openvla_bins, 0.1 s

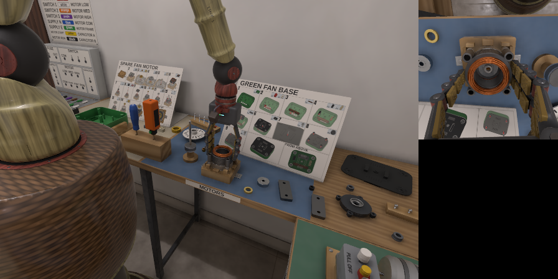R 46 42 757, -2 85 52, -91 -23 35, 78. Base. Camera 484, 3 -88 -48

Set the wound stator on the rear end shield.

128 128 128 128 128 128 133 128 128 128
